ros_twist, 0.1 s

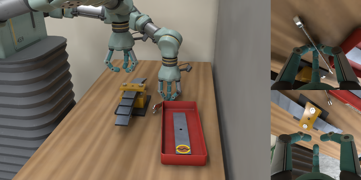R 446 43 1011, 0 0 -100, 0 -100 0, 27, tips 0 -22 132, 19 11 132, -18 11 132. L 607 137 860, -1 0 -100, 90 -43 -1, 2, tips 0 12 146, 6 -4 145, -5 -4 146. Base. Camera 698 -824 1368, -21 87 -44, 98 21 -4

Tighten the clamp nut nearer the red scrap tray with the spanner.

right_twist: {linear: {x: 0.000, y: 0.000, z: 0.000}, angular: {x: 0.00, y: 0.00, z: 0.00}}
right_gripper: {position: 0.027}
right_thumb: {thumb_x: 0.000, thumb_y: 0.000, thumb_z: 0.000}
right_index: {index_x: 0.000, index_y: 0.000, index_z: 0.000}
right_middle: {middle_x: 0.000, middle_y: 0.000, middle_z: 0.000}
left_twist: {linear: {x: 0.000, y: 0.000, z: 0.000}, angular: {x: 0.00, y: 0.00, z: 0.00}}
left_gripper: {position: 0.006}
left_thumb: {thumb_x: 0.000, thumb_y: 0.000, thumb_z: 0.000}
left_index: {index_x: 0.000, index_y: 0.000, index_z: 0.000}
left_middle: {middle_x: 0.000, middle_y: 0.000, middle_z: 0.000}
cmd_vel: {linear: {x: 0.000, y: 0.000}, angular: {z: 0.00}}
